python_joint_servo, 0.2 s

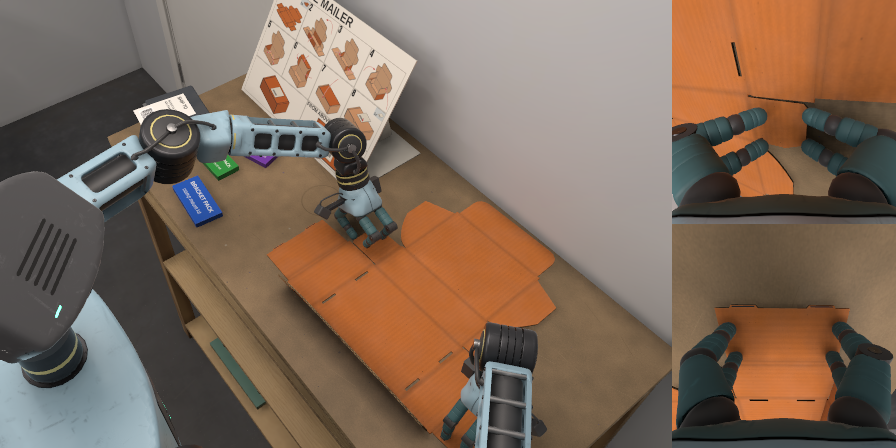R joints 80 49 -89 88 -96 84 37, 520 -254 15, 0 0 -100, -100 -4 0, 100, tips 19 -58 132, 19 58 131, -19 58 131, -19 -58 131. L joints 89 21 -111 47 -53 66 104, 612 131 6, -1 -39 -92, 3 92 -39, 30, tips 19 24 109, 19 -22 109, -19 -24 110, -19 26 110. Torso joints 676. Base. Camera 83 -454 1018, 39 50 -77, 79 -61 0
right.servo_j([1.399, 0.858, -1.546, 1.539, -1.681, 1.460, 0.641])
right.gripper.move(0.100)
right.move_thumb(0.019, -0.058, 0.132)
right.move_index(0.019, 0.058, 0.131)
right.move_middle(-0.019, 0.058, 0.131)
right.move_ring(-0.019, -0.058, 0.131)
left.servo_j([1.546, 0.363, -1.936, 0.812, -0.924, 1.157, 1.817])
left.gripper.move(0.030)
left.move_thumb(0.019, 0.024, 0.109)
left.move_index(0.019, -0.022, 0.109)
left.move_middle(-0.019, -0.024, 0.110)
left.move_ring(-0.019, 0.026, 0.110)
torso.move(0.676)
base.move(0.000, 0.000, 0.000)

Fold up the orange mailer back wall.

right.servo_j([1.381, 0.856, -1.557, 1.532, -1.693, 1.437, 0.628])
right.gripper.move(0.097)
right.move_index(0.019, 0.056, 0.132)
right.move_middle(-0.019, 0.059, 0.131)
right.move_ring(-0.019, -0.058, 0.132)
left.servo_j([1.520, 0.412, -1.841, 0.799, -0.829, 1.190, 1.728])
left.gripper.move(0.029)
left.move_thumb(0.019, 0.023, 0.109)
left.move_middle(-0.019, -0.023, 0.110)
left.move_ring(-0.019, 0.023, 0.109)
torso.move(0.675)
